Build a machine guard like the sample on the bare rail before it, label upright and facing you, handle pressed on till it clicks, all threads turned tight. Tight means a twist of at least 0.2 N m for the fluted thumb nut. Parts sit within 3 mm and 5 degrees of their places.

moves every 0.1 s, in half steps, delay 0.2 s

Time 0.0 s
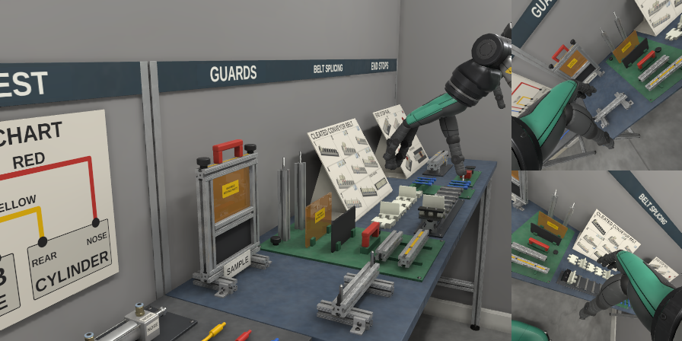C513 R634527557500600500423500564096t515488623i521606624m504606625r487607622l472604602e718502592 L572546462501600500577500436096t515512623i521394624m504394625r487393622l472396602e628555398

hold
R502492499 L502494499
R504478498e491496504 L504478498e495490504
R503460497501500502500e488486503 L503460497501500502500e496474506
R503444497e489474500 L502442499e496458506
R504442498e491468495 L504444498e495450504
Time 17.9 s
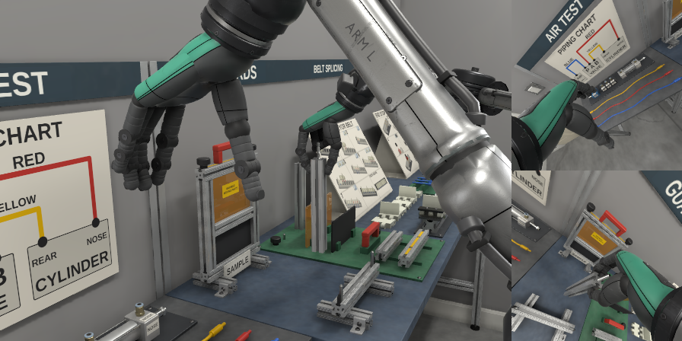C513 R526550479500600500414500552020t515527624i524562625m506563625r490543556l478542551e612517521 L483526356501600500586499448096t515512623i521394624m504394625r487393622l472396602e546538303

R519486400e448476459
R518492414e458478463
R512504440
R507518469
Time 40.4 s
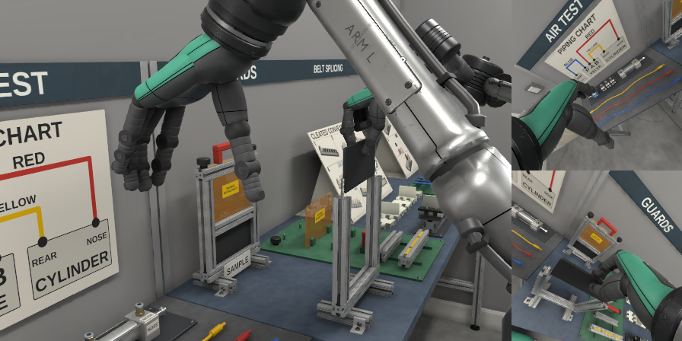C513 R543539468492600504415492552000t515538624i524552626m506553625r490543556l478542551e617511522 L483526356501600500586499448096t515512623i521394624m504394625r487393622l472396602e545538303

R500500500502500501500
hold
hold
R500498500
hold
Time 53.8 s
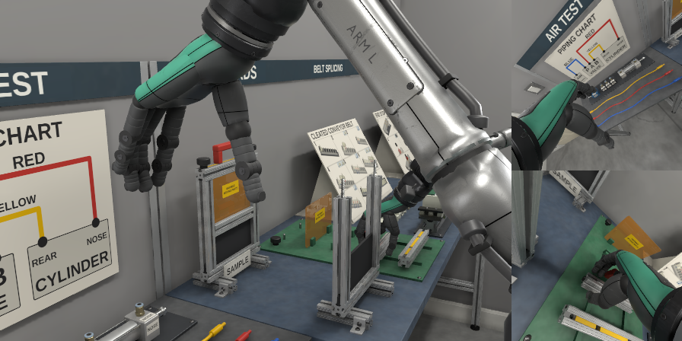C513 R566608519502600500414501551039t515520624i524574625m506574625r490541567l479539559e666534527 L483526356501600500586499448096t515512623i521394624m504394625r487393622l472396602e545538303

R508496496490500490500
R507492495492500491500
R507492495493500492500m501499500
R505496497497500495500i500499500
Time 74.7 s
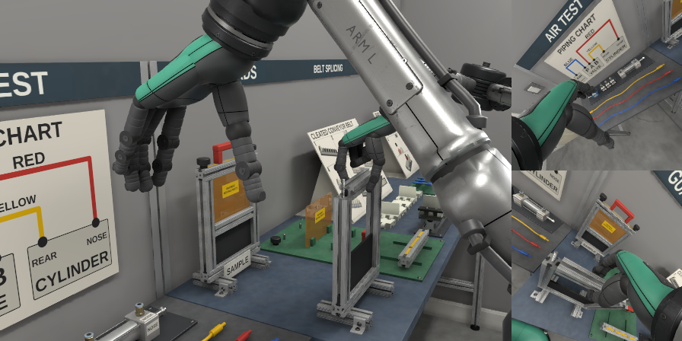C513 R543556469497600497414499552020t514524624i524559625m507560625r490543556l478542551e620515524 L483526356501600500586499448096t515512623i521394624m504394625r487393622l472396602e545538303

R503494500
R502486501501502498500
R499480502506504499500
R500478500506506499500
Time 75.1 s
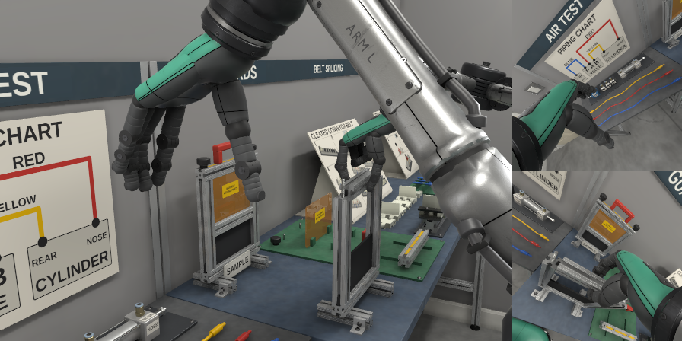C513 R543555469498600497414500551021t515525624i523560626m507561626r490543556l478542551e620514524 L483526356501600500586499448096t515512623i521394624m504394625r487393622l472396602e545538303

R501480498507506498500
R501484498506504499500
hold
hold
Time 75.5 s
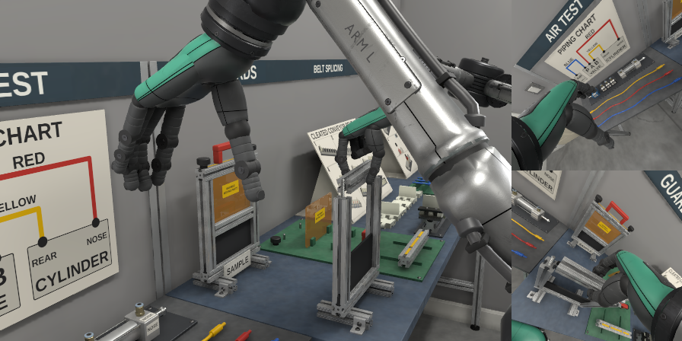C513 R543551469499600501416499555021t515525625i523560626m507561626r490543556l478542551e618512523 L483526356501600500586499448096t515512623i521394624m504394625r487393622l472396602e545538303

hold
R502502501500496500500
R504506501499494502500
hold
hold
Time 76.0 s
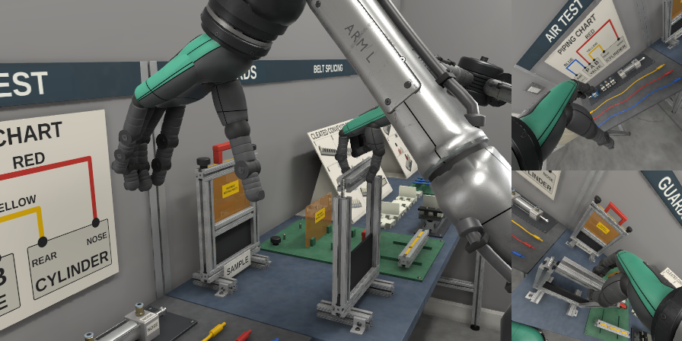C513 R543551469499600502416498554021t515525625i523560626m507561626r490543556l478542551e617511522 L483526356501600500586499448096t515512623i521394624m504394625r487393622l472396602e545538303

hold
hold
R498500499
R498502499
R500506500
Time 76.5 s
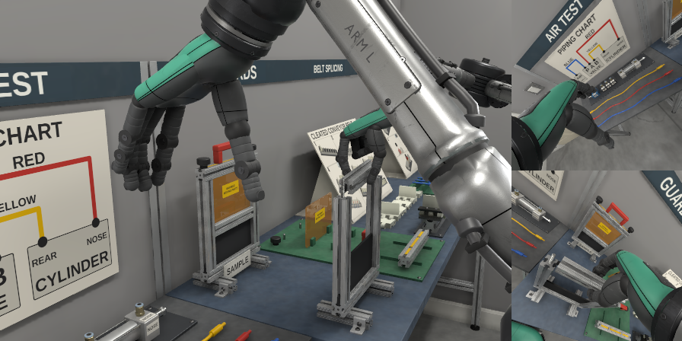C513 R543552469498600501415498553021t515525625i523560626m507561626r490543556l478542551e619512523 L483526356501600500586499448096t515512623i521394624m504394625r487393622l472396602e545538303

R501510498
R500508497
R497504495499500502500
R498506496495500503500
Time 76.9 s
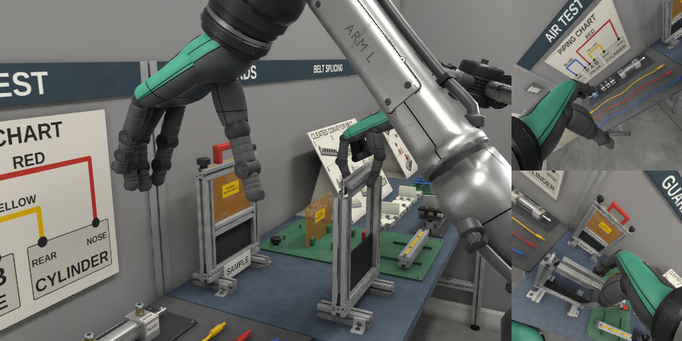C513 R543554469498600501415498553021t515525625i523560626m507561626r490543556l478542551e618513523 L483526356501600500586499448096t515512623i521394624m504394625r487393622l472396602e545538303

R501512498491500505500
R503514503
R503514505498500503500
R500514503499500502500
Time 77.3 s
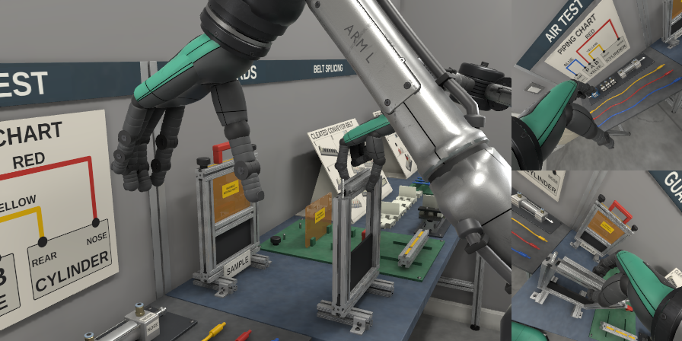C513 R543556468496600497415498553021t515525625i523560626m507561626r490543556l478542551e619514524 L483526356501600500586499448096t515512623i521394624m504394625r487393622l472396602e545538303

R502514501
R500508500
hold
hold
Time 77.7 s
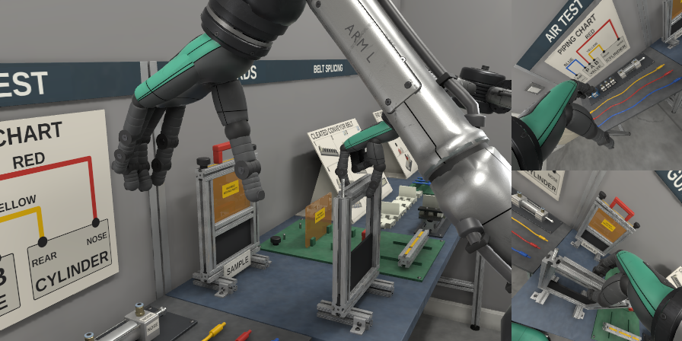C513 R543559469495600496415498553021t515525625i523560626m507561626r490543556l478542551e620516525 L483526356501600500586499448096t515512623i521394624m504394625r487393622l472396602e545538303

hold
R502514501
R500530500
R500548500e500516503
R500558500e499520502
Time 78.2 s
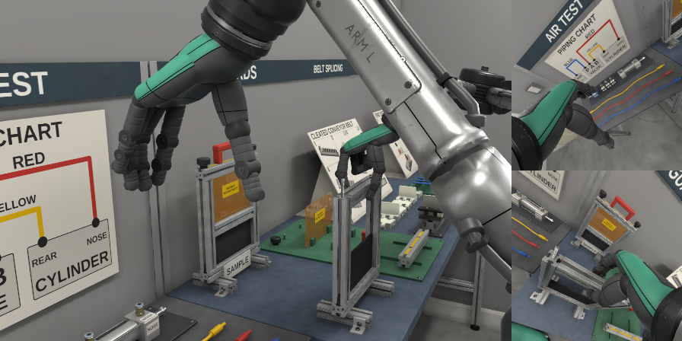C513 R543561469495600496415498553021t515525625i523560626m507561626r490543556l478542551e620517525 L483526356501600500586499448096t515512623i521394624m504394625r487393622l472396602e545538303

R502566501e499524502
R502572501e496530499
R500562500
R500550500
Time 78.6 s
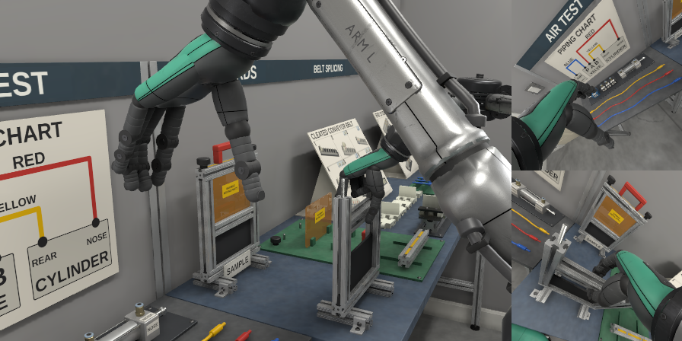C513 R543573469495600496415498553021t515525625i523560626m507561626r490543556l478542551e620521525 L483526356501600500586499448096t515512623i521394624m504394625r487393622l472396602e545538303

R502538501
R500526500
R500520500
R500518500
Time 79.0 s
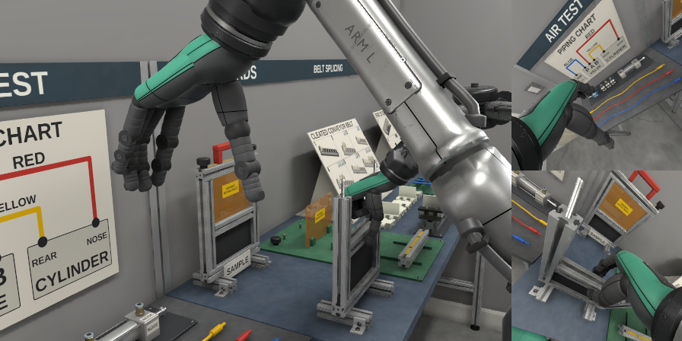C513 R543582469495600496415498553021t515525625i523560626m507561626r490543556l478542551e620526525 L483526356501600500586499448096t515512623i521394624m504394625r487393622l472396602e545538303

hold
hold
hold
R500504500
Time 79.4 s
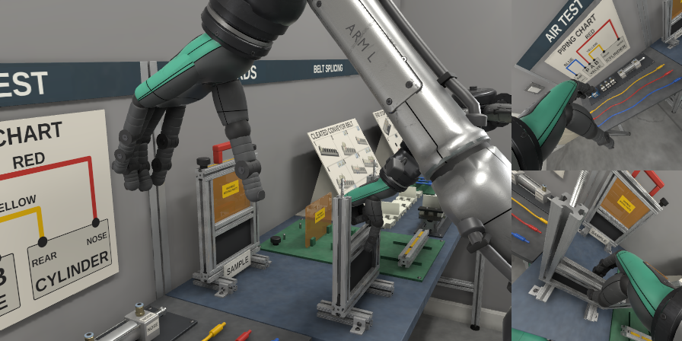C513 R543585469495600496415497553020t515525625i523560626m507561626r490543556l478542551e620528525 L483526356501600500586499448096t515512623i521394624m504394625r487393622l472396602e545538303

hold
R500504500501500498500t501508498i500495498m499497499
R500502500t501500500i500500501m500500501
R500500500t500499500i500501500m500501500
Rt500499500i499502500m500502500
Rt500498500i500502499m500502499
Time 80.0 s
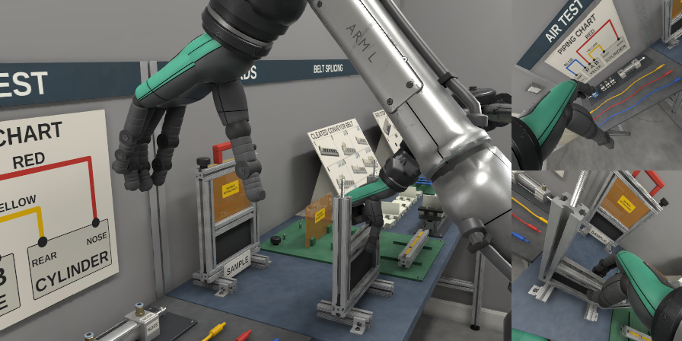C513 R543585469495600497415498553023t515523625i524561627m507562626r490543556l478542551e619528525 L483526356501600500586499448096t515512623i521394624m504394625r487393622l472396602e545538303

Rt500498500i500503500m500503500
Rt500495500i500509500m500508500r500498504l500498503
Rt500498500l500499503
Rt500501500r500498507l501498506
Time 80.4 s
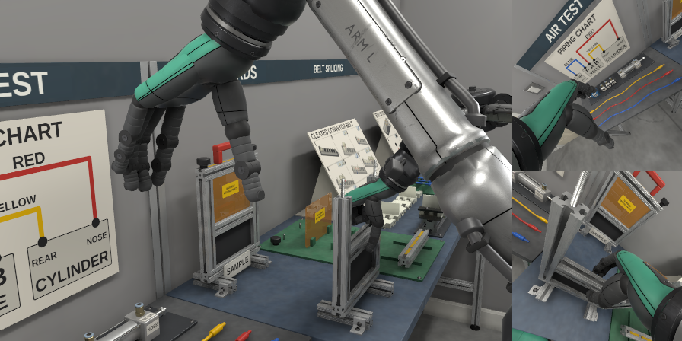C513 R543585469495600497415498553028t515521625i523564626m507565626r490543556l478542551e619528525 L483526356501600500586499448096t515512623i521394624m504394625r487393622l472396602e545538303

R500496500t500506500i501498500m500498500r500499508l501498507
R500482500t500507499i500496499m500497499r500499506l501499505
R500464500t501514497i500491498m499493498r500500501l500500501
R502440501t502520494i499489497m499490496r500500497l501500497e504468501
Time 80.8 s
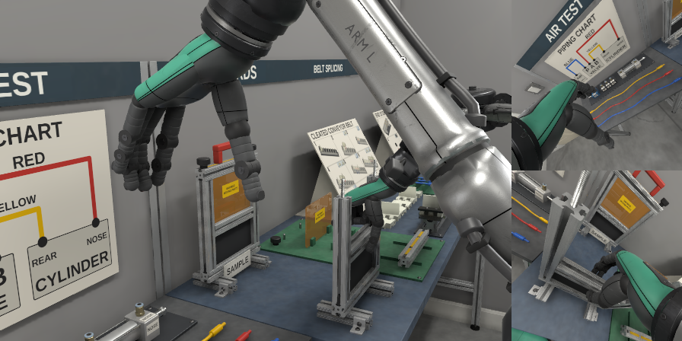C513 R543585469495600497415498553031t515523625i524569626m507569626r490540565l479539558e619528525 L483526356501600500586499448096t515512623i521394624m504394625r487393622l472396602e545538303

R502422501t502517495l501500497e504460498
R500402500t501508498i499496499m500497499r500500497e504454498
R498386499t500505499i499497500m500498500r500500497l501500498e502450494
R500382500t500504500i500498500m500499500l500500498e502450494
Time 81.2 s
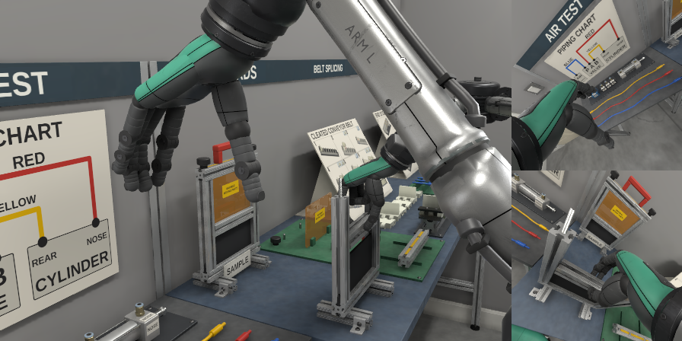C513 R543572469495600497415498553021t515528623i524564625m506565624r490540563l479539556e620523525 L483526356501600500586499448096t515512623i521394624m504394625r487393622l472396602e545538303

R499382504t500503500i500499500m500499500r500500497l500500498e506450492
R499420530t500501500m501500500r500501498l500501499
R496458563
R492496593t500500499i500500499m500501500r500501501l500501501
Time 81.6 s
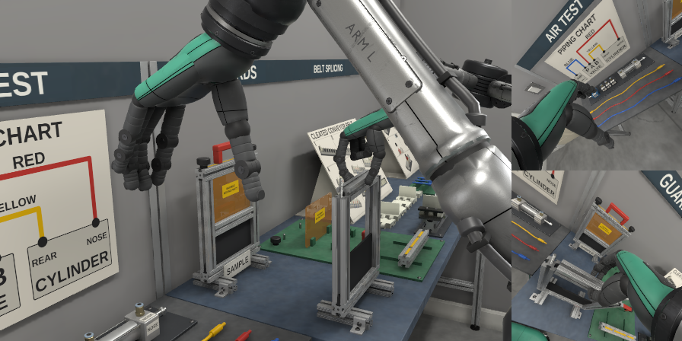C513 R543550470495600497415497553023t515527624i524565625m506565625r490540560l479539554e621513524 L483526356501600500586499448096t515512623i521394624m504394625r487393622l472396602e546538303

R493526607503498500500t500499500i500503500m499502500r500499507l500499506
R491540613
R491542613t500499501
R491540611503500500500e554524510
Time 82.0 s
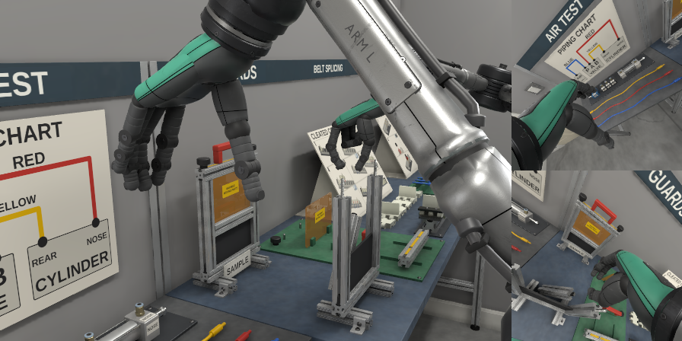C513 R541550488495600498415497552024t515527624i523566625m506567625r490540563l479539557e631515527 L483526356501600500586499448096t515512623i521394624m504394625r487393622l472396602e545538303

R491540611e546520506
R491538611e536514503
R491542611502500501500
R491538611503498503500
